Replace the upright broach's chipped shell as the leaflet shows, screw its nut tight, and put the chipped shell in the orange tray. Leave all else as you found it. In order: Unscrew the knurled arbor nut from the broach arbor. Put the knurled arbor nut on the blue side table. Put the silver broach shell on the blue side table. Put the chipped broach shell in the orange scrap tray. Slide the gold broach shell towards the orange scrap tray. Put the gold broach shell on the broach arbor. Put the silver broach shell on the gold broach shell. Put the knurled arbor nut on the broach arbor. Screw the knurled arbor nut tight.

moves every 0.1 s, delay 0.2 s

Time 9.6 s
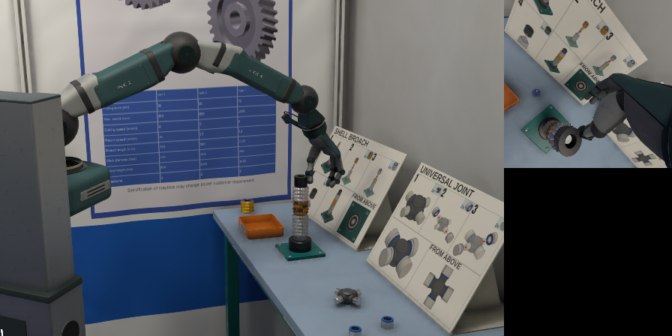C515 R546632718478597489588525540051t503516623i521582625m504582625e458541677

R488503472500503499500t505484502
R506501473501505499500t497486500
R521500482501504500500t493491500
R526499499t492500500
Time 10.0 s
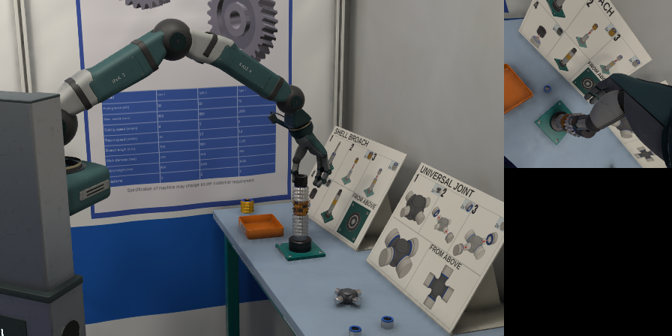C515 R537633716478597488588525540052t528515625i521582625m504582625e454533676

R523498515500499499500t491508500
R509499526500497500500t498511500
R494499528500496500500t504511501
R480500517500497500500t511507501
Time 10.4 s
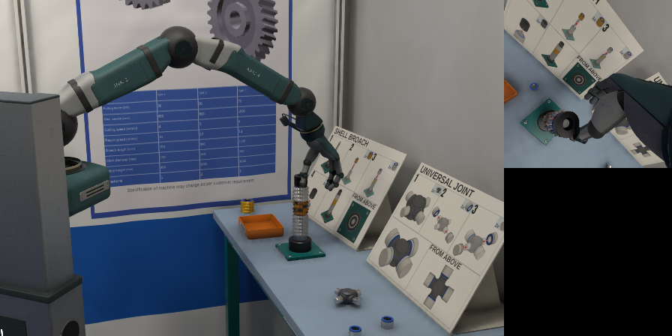C515 R546633712478597490589524538065t510502624i521582625m504582625e458539675

R472502502t516500502
R476504485501502500500t514491502
R488504472501504499500t506485501
R506501473501504499500t498488500
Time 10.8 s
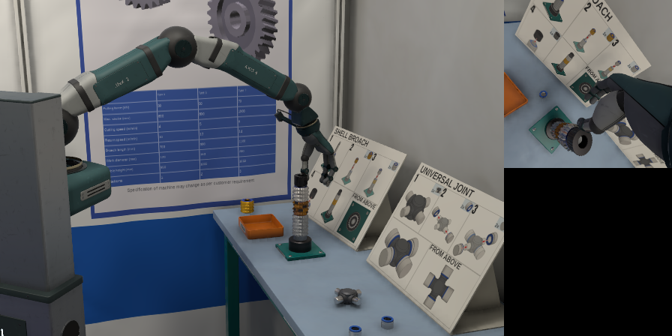C515 R541632721478597488587525542042t515525623i521582625m504582625e455536678

R520501482500504500500t491493500
R526500499t490502500
R524499516500499500500t492508500
R509499526500497500500t500510501
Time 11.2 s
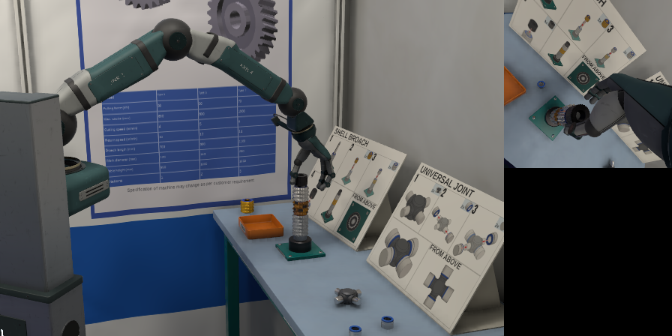C515 R541633710478597490590525537066t522501624i521582625m504582625e456534674

R493500527500496499500t506509501
R479500516500497499500t512505501
R472502502500499500500t514497501
R476504485500502500500t511490501
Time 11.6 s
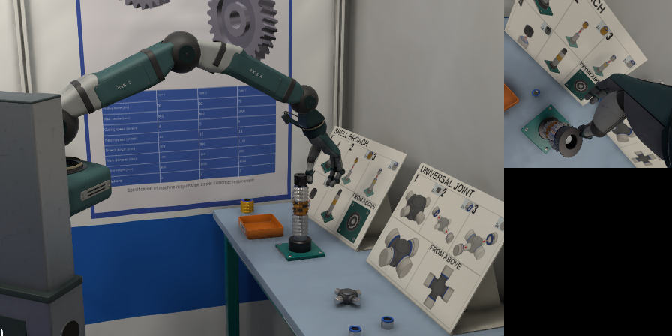C515 R546632719478597489588524541050t505516623i521582625m504582625e458540677

R489504472501504500500t503487501
R507501474501504499500t497490500
R521501484500504499500t494496500
R526501500500502500500t493503500
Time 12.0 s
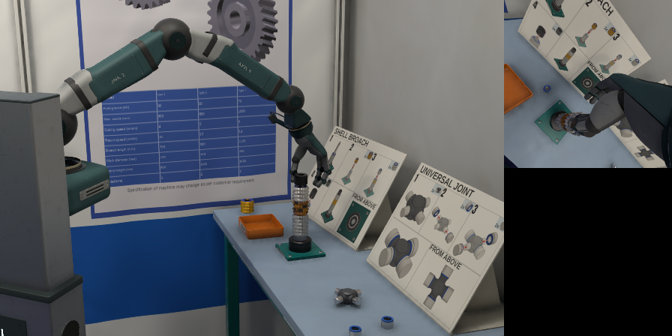C515 R537632715478597489588525540056t525511624i521582625m504582625e454532675

R524500515500499500500t495508501
R509501525500497499500t501510501
R492501527501496498500t505509501
R477498516503497493500t509504500
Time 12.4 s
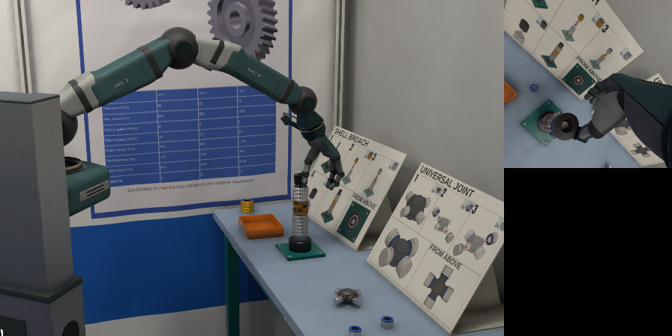C515 R547632713478597489589525538062t510505624i521582625m504582625e458540675

R468496501505498488500t507500500
R467494480507501486500t502496500i500497500m500497500
R473492469507503486500t497494500
R485493478504502491500t494496500
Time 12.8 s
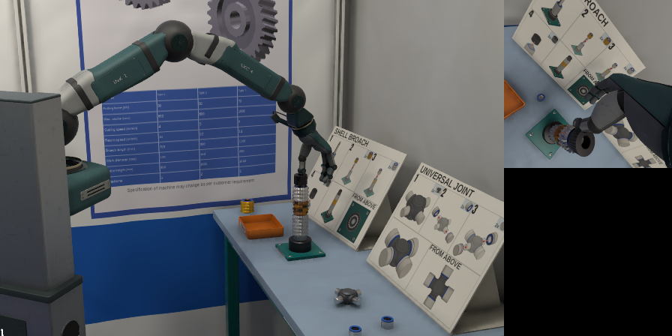C515 R540631721487599492589515543047t519520624i521582625m504582625e453532677

R495497493
Rt499500500
R500500500500500500500
hold
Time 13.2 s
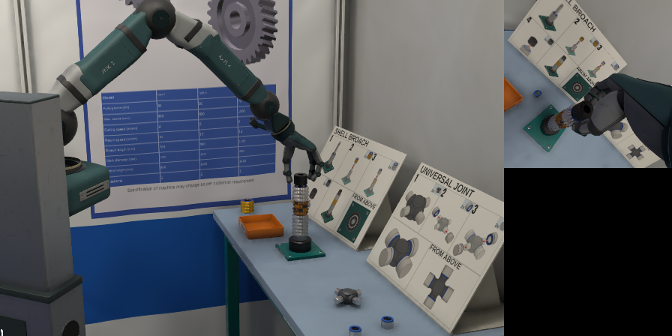C515 R534629712500600498591500541051t515514624i521579625m504579625e446520672

Rt500506500i500494500m500494500
Rt500512500i500488500m500488500
Rt500512500i500488500m500488500
Rt500510500i500494500m500495500
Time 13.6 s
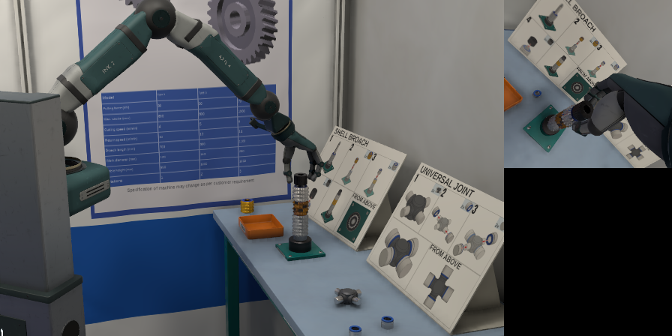C515 R534629712501600498591500541048t515515624i521578625m504578625e446520671

Rt500499500i500499500m500498500
Rt500502499i500496499m500499499
Rt501507498i500493498m500497499
Rt501509498
R500499500t501510498i499493498m500497499
R500495500
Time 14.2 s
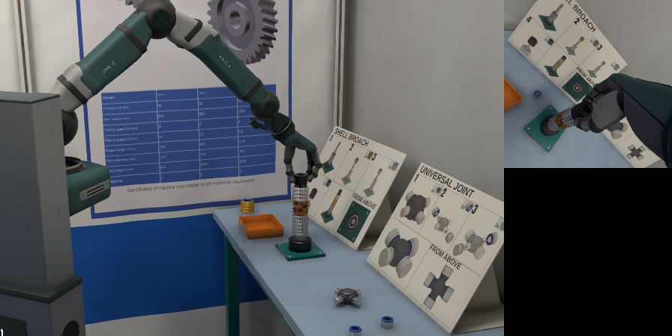C515 R534629712500600498591500541031t515522624i521569626m504568625e446520672

R500492500
R499493500
hold
hold
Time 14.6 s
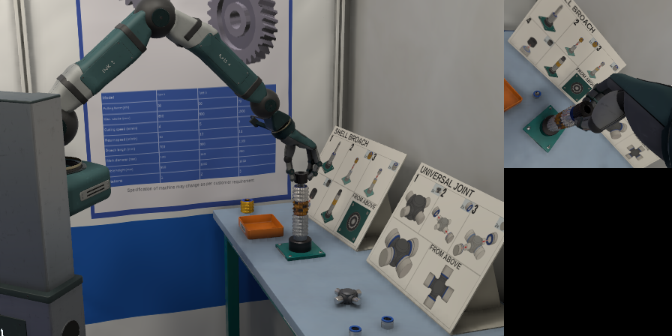C515 R534627712500600498591500541030t515523624i521569625m504567625e445519671

hold
R498490501
R493482504500499500500
R483489509500497500500
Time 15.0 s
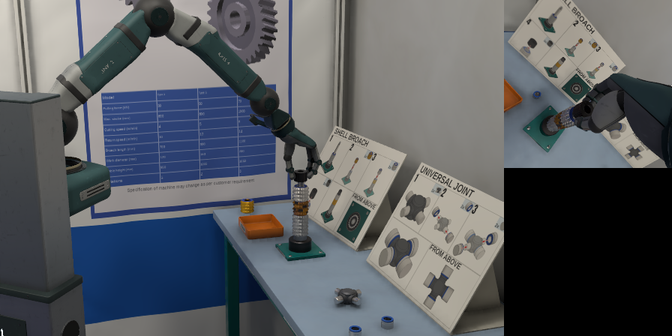C515 R533626712500600498591500541030t515523624i521569625m504567625e445519671

R474503514500496500500
R468518518500495500500
R464528519500494500500
R466536518500494500500
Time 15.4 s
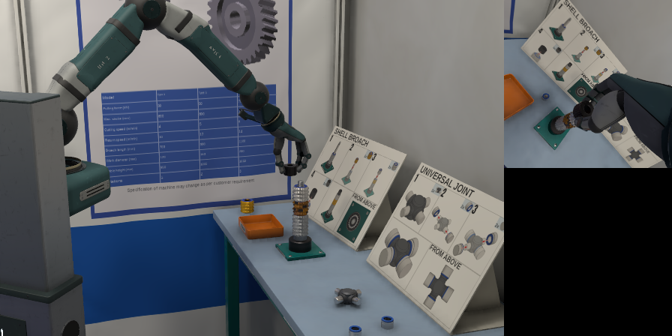C515 R525624717501600499589500545030t515523624i521569625m504567625e440515672

R471543516500495500500
R479548513500496500500
R485551509500497500500
R491552505
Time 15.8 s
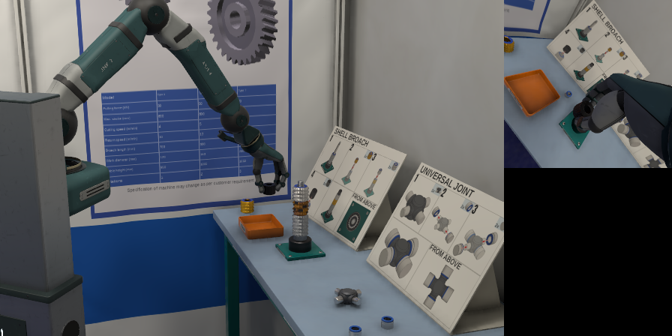C515 R512641724501600499585500553030t515523624i521569625m504567625e441518678

R496550502
R498542501
R499532501500500500500
R499524500
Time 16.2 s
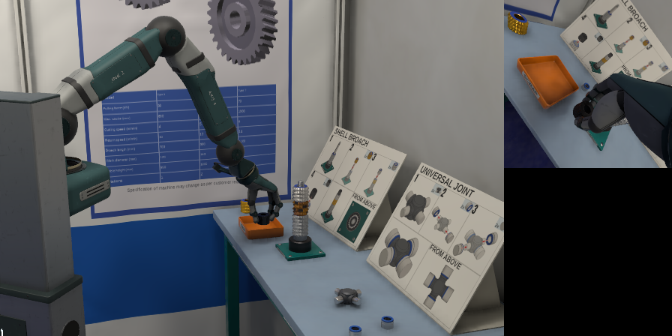C515 R508664726501600498584500554030t515523624i521569625m504567625e449532685

R499521500
R500518500
R500515500
R500508500
